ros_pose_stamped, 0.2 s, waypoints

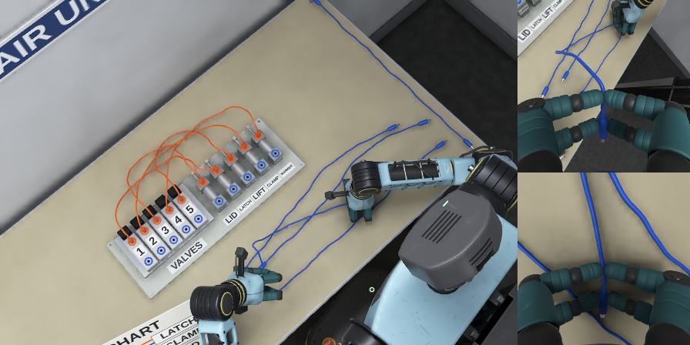R 309 -157 -9, 2 1 -100, 74 -67 1, 0, tips 19 -8 108, 19 8 108, -19 11 108, -19 -12 107. L 331 181 243, -11 -56 -82, -83 -40 38, 0, tips 19 6 109, 19 -8 109, -19 -12 108, -19 11 108. Base. Camera 130 343 1703, 24 -22 -94, -76 -64 -4
right_pose: {position: {x: 0.3086, y: -0.1572, z: -0.0087}, orientation: {x: -0.914, y: -0.406, z: -0.010, w: 0.002}}
right_gripper: {position: 0.0000}
right_thumb: {thumb_x: 0.0186, thumb_y: -0.0076, thumb_z: 0.1084}
right_index: {index_x: 0.0186, index_y: 0.0084, index_z: 0.1084}
right_middle: {middle_x: -0.0186, middle_y: 0.0110, middle_z: 0.1076}
right_ring: {ring_x: -0.0186, ring_y: -0.0121, ring_z: 0.1074}
left_pose: {position: {x: 0.3309, y: 0.1805, z: 0.2434}, orientation: {x: 0.831, y: -0.469, z: 0.094, w: 0.284}}
left_gripper: {position: 0.0000}
left_thumb: {thumb_x: 0.0187, thumb_y: 0.0062, thumb_z: 0.1090}
left_index: {index_x: 0.0186, index_y: -0.0078, index_z: 0.1086}
left_middle: {middle_x: -0.0186, middle_y: -0.0122, middle_z: 0.1084}
left_ring: {ring_x: -0.0186, ring_y: 0.0108, ring_z: 0.1081}
base: {forward: 0.0000, left: 0.0000, turn_left: 0.000}

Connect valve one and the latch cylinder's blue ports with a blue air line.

right_pose: {position: {x: 0.3089, y: -0.1578, z: -0.0092}, orientation: {x: -0.914, y: -0.406, z: -0.009, w: 0.002}}
right_thumb: {thumb_x: 0.0186, thumb_y: -0.0045, thumb_z: 0.1064}
right_index: {index_x: 0.0186, index_y: 0.0037, index_z: 0.1053}
right_middle: {middle_x: -0.0186, middle_y: 0.0068, middle_z: 0.1054}
right_ring: {ring_x: -0.0186, ring_y: -0.0089, ring_z: 0.1062}
left_pose: {position: {x: 0.3316, y: 0.1803, z: 0.2435}, orientation: {x: 0.831, y: -0.469, z: 0.094, w: 0.284}}
left_thumb: {thumb_x: 0.0187, thumb_y: 0.0037, thumb_z: 0.1070}
left_index: {index_x: 0.0186, index_y: -0.0035, index_z: 0.1060}
left_middle: {middle_x: -0.0186, middle_y: -0.0083, middle_z: 0.1062}
left_ring: {ring_x: -0.0186, ring_y: 0.0073, ring_z: 0.1061}
base: {forward: 0.0000, left: 0.0001, turn_left: 0.000}
